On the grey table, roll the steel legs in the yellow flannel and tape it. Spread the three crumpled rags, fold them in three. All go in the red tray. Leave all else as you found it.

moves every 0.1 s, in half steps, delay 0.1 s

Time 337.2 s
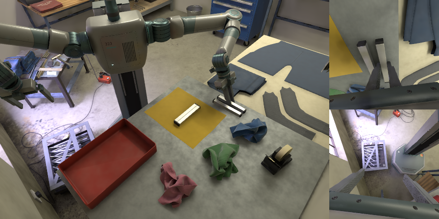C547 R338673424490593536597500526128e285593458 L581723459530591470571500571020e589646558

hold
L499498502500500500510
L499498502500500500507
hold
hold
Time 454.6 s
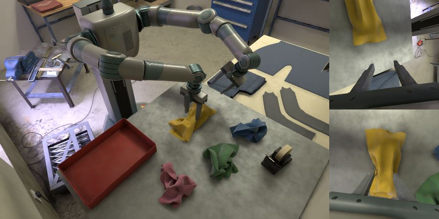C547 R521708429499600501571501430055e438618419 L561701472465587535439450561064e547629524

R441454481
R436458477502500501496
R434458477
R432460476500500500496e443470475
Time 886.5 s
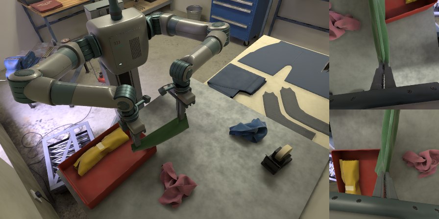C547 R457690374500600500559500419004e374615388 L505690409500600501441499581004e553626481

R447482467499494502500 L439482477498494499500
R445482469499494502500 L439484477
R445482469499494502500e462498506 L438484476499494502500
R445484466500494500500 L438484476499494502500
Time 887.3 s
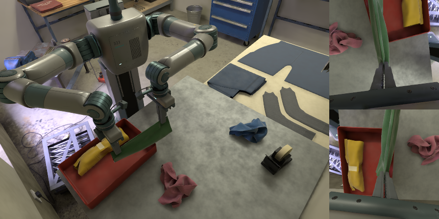C547 R439685363500600500564500423004e358616390 L484685401500600501436500577004e536623469

R439486464 L432488473
R438488466500496500500 L432490473498494499500
R439490467500496500500e465506508 L433490475
R441492468500494500500 L436492474497496500500
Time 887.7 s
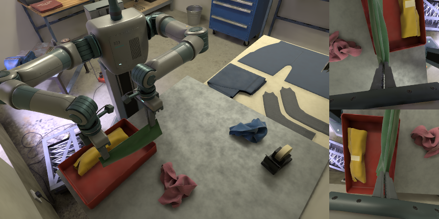C547 R428684356500600500566500425004e351617391 L472684396500600501433500575004e526622463

R444494468 L438494476499496502500
R447500470499496502500 L442500476499496502500
R450504473499496502500 L445504479500496500500
R456508475499496502500 L448508481500496500500
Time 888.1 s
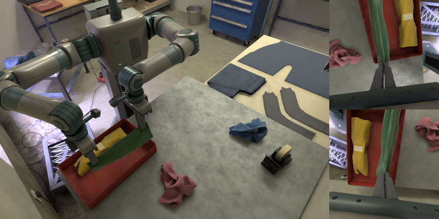C547 R419683351500600500568500427004e345618393 L462683391500600501432500573004e515621459

R459512477500496500500 L454512484498494499500
R467516481500496500500 L462516487
R474520484500496500500 L470522489497496500500
R482526488499496502500 L478528492
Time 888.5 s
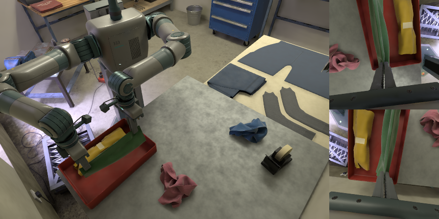C547 R412686346500600500570500429004e341622394 L453686388501600500430500571004e505623455

R486532492 L485532496499498502500
R491536495 L488536498500498500500
R496538499500498500500 L492538501
R498532499e507510495 L496534502500498500500
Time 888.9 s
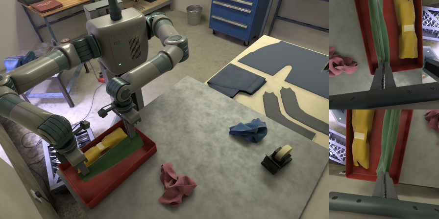C547 R410692345500600500571500430004e340624394 L451692387500600500429500570004e504626455

R500526500 L497526503
R502514501 L500516503
hold
hold
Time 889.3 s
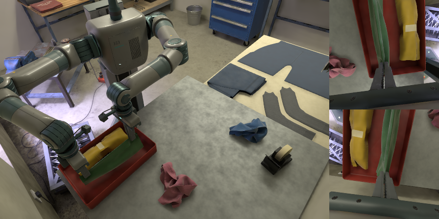C547 R410696344500600500572500430004e340625393 L451696386500600500428500570004e503629454

hold
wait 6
R500502503 L502502504
R500510503500498500500 L502510504
R500520503 L502520504
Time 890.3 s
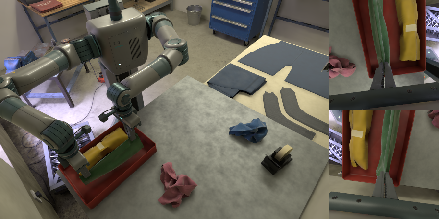C547 R410697344500600500572500430004e340625393 L451697387500600500428500570004e504630454

R500526503 L499526504
R500528503 L499530504
R499530504 L499530504
R499532504 L502532504
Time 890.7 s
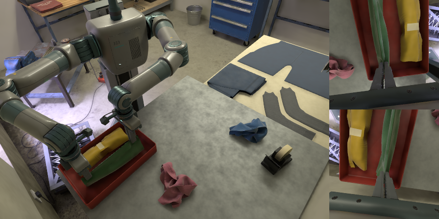C547 R410702344500600500572500431004e340627393 L451702387500600500428500570004e504632454

R500532503 L502532504
R500532503 L502532504
R500530503 L500532503500498500500
R500530503 L500532503
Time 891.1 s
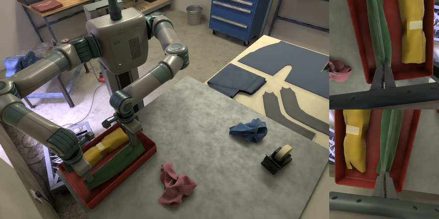C547 R410707344500600500572500431004e340629393 L451707387500600500428500570004e504635454

R499530504498500499500 L499532504
R499532504 L501530506
R500530503 L502530504
R500528503 L502528504
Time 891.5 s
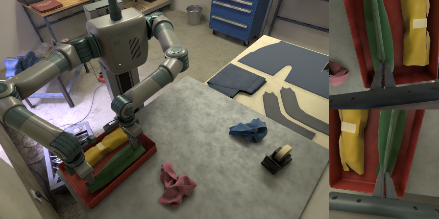C547 R410713344500600500572500431004e340632392 L451713387500600500428500569004e504638453

R500526503e508506496 L500526503
R500520503 L500520503
R500512503 L500514503
hold
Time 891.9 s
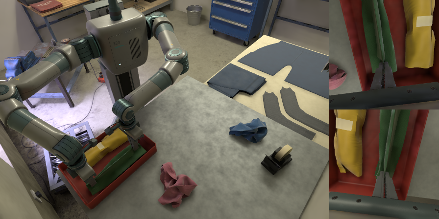C547 R410717344500600500572500431004e340633392 L451717387500600500428500569004e504641453

hold
hold
R500498503
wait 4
L502498504
hold
hold
hold
R502492501 L502492504
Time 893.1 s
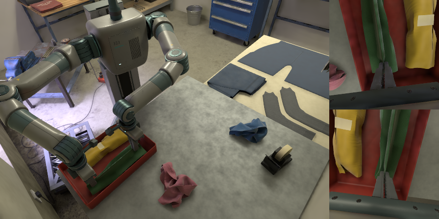C547 R410718344501600500572499431004e340633392 L451718387500600500428500569004e504642453

R503484500 L503486503
R507474498 L506474499
R508466496 L507468498
R509464495 L509462495
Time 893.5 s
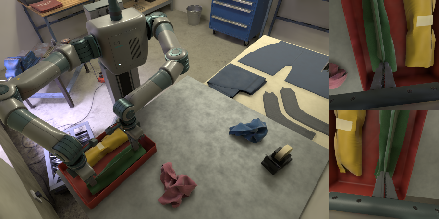C547 R410715344501600500572499431004e341632392 L451715386500600500428500569004e504640453

R509462492 L511462493
R512462492 L512462492
R514462488500500503500 L513464490
R516462487 L517466488498502499500
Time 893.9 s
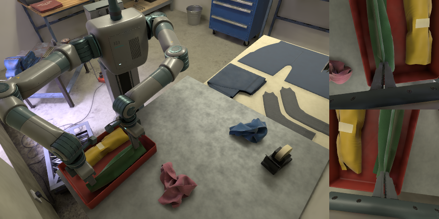C547 R412710342501600500572499431004e342630391 L453710385500600500428500569004e504638453

R520464485 L520466485
R521466483500500500500 L521468483
R522470482 L522468482
R519474482 L521474483
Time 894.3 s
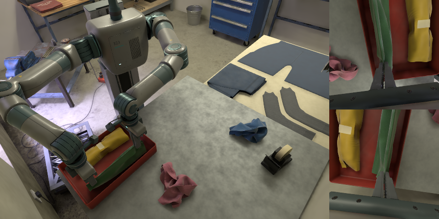C547 R415704339500600500572501431004e346628390 L456705382500600500428500570004e503635453

R518478487 L518478487
R512486492 L515486491
L507492498
R499500504 L499502504
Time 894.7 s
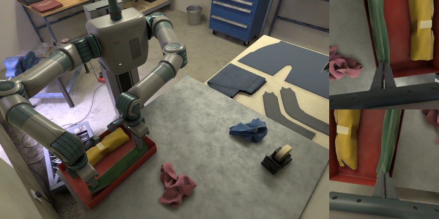C547 R418702336500600500572500431004e351627389 L459702379500600500428500570004e502633453

R491508511 L491508511
R485514516 L485514519
R480516522 L481516523
R477518525 L479518527
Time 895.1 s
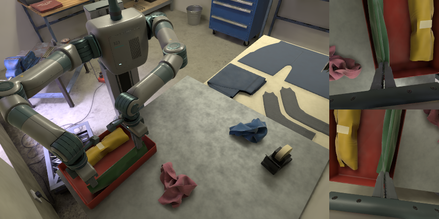C547 R416703338500600500572500431004e349628389 L457703380501600500428501570004e502634453

R476516527 L477518528
R476516527e475502508 L475516528
R475514528e475502508 L475514528
R476512527 L475512528
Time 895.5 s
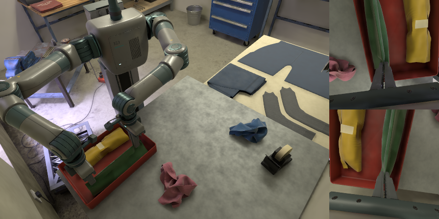C547 R412707342500600500572500431004e344629391 L453706384501600500428501570004e504635453

R476508527 L477512528
R476510527 L477512528
R477510525 L479512527
R478512524 L478512524
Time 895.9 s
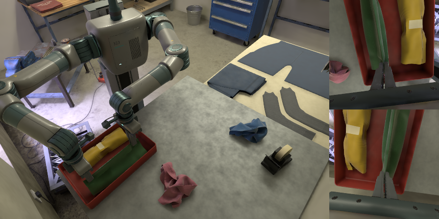C547 R408709346500600500572500431004e339629393 L449709388500600500428501570004e505636454

R480512522 L480512522
R481514521 L481512521
R481514521 L482514522
R484516520 L484516520
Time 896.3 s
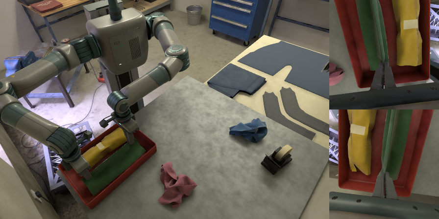C547 R405711349500600500572500431004e334631395 L446711392501600500428501570004e505637454

R485516519 L485518519
R487518516 L487518516
R489518514 L490520515
R491516511 L493516512
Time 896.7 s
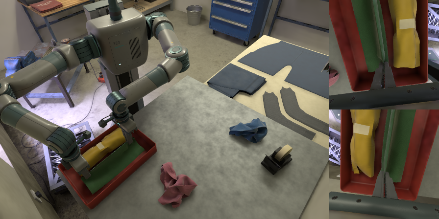C547 R402715352500600500572500431004e331633396 L444715394501600500428501570004e505638453

R495512509 L494514511
R498506506
R499502504
hold
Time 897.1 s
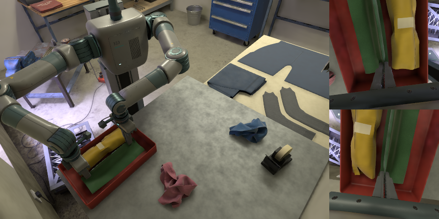C547 R402717353500600500572500431004e330634397 L443717395500600500428500570004e505640453

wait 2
R503498500 L503500500
R505502497 L505502497
R509504492 L511506493500498503500
R512508489 L514508488
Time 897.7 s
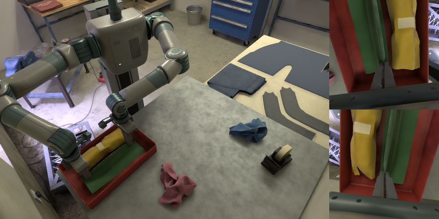C547 R402717352500600500572500431004e330634396 L443717395500600500429500570004e505640453

R517506485 L520508485
R521506483 L521506483
R523504480 L523506480
R523504480 L523504480
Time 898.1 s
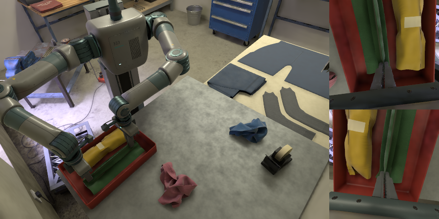C547 R405719349500600501572500431004e335634394 L446719392499600500428499569004e505642453

R525502479497502500500 L525502479
R525500479 L523500480
R522500479e534498486 L522500482
R519500482e529496490 L520502485
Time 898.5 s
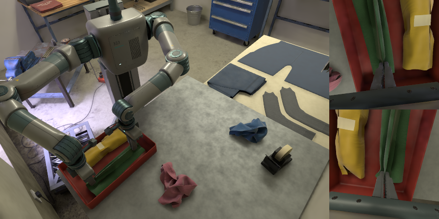C547 R408720346500600500571500430004e339634392 L449720388499600500428499569004e505643453

R514504488 L517504488
R511508493 L512508492
R505510497 L508510496
R503510500 L504510501
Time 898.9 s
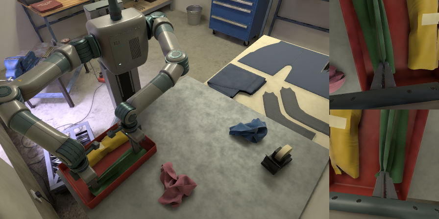C547 R411720343500600500571500430004e342634391 L452720385499600500428499569004e504644453

hold
hold
R499506502500500500500
R499506502500500500504 L500500503
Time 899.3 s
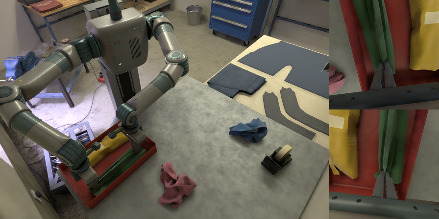C547 R411721343500600500572500430004e343634391 L452722385499600500428499569004e504645453

hold
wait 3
R491504508 L498500506501502498500
R484504513 L495498509
R478504518 L492498509500502497500
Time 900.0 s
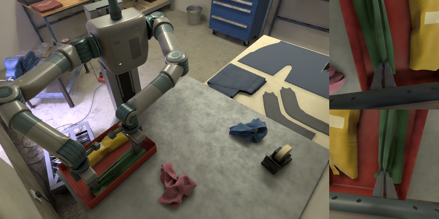C547 R411721343500600500572500430004e343634391 L452722385499600500428499570004e504645453

R477506520502500501510 L491498511500500497510
R482504516502500501509 L494498508500500497508
L498498506500500500500
hold
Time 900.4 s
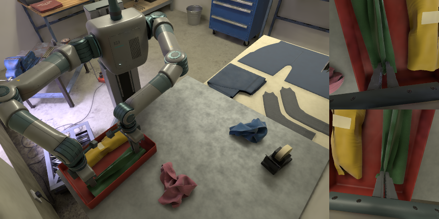C547 R408721345501600500572500430004e339635392 L451722387501600500428501570013e503644453

hold
hold
hold
hold
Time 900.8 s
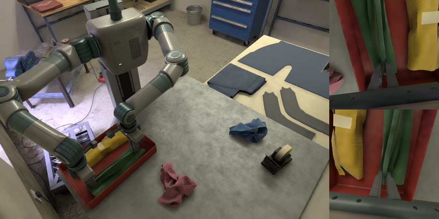C547 R408722346500600500572500430013e339635392 L451722386500600500428500570013e504644453

hold
hold
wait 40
R500498503500500500507 L500498503500500500508
hold
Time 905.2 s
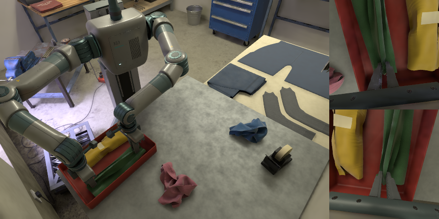C547 R408722346500600500572500430017e339635392 L451722386500600500428500570021e504644453

hold
hold
R500496503499500502508 L499498504500500500508
hold
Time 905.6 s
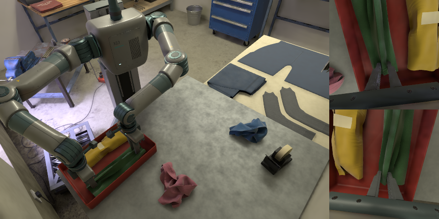C547 R408722346500600501572500430028e339635392 L451722386500600500428500570029e504644453

R500496503500500500508 L500498503500500500507
hold
R500498503500500500507 L502496504500500500508
hold
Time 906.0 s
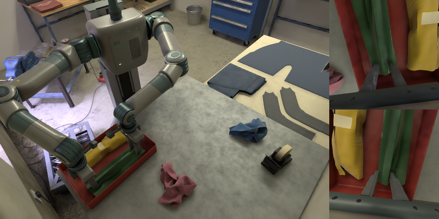C547 R408722346500600501571500430043e339635392 L451722386500600500428500570043e504644453

R500498503500500500508 L500496503500500500508
L500498503
R500496503500500500503
hold
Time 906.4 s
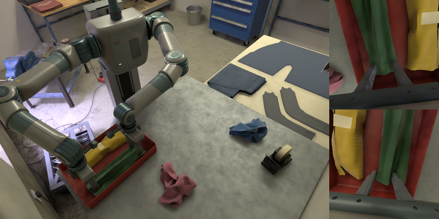C547 R408722346500600501572501430054e339635392 L451722387500600501428500570051e504644453

hold
R500494503 L500494503
R500490503 L500490503500500500503
R500482503 L500482503
R500472503 L500472503
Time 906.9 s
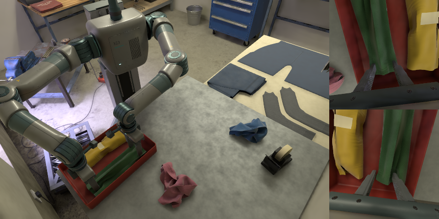C547 R408721346500600501572501430054e339635392 L451721387500600501428500570054e504644453

R500458503 L502458504
R500446503 L502446504
R500434503 L502436504
R500428503e503472503 L500430503
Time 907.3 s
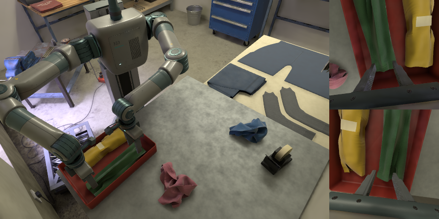C547 R408715346500600500572500430054e338633393 L451715387500600501428500570054e504640453

R500428503 L500428503
R500436503 L500436503
R502456504 L500454503
R502476504
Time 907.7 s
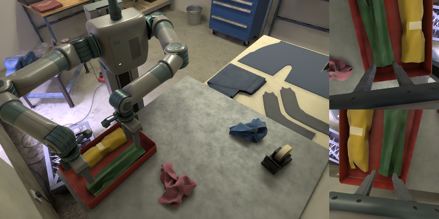C547 R408704346500600500572500430054e338628394 L451703387500600501428500570054e504634453

hold
R500496503
hold
hold
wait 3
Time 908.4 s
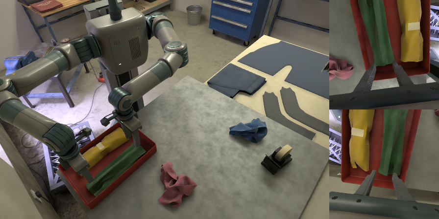C547 R408702346500600501572501430054e338627394 L451702386500600501428500570054e503632454

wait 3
R502496504
hold
hold
R503504503498500499497 L499506504498500499497
R504514501498500499495 L500514503497500500495
R508528499498500499494 L499528502
R511536496 L500538500499500502495
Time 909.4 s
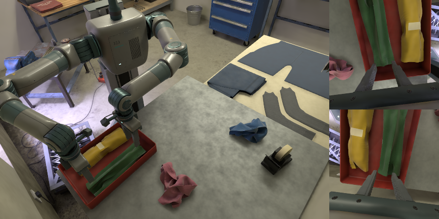C547 R408704346500600500572500430045e338628393 L451704386500600500428500570049e504634454

R514542496499498502495 L499544502
R512544497 L499546502
R508544499 L499546502
R506544502 L500546503
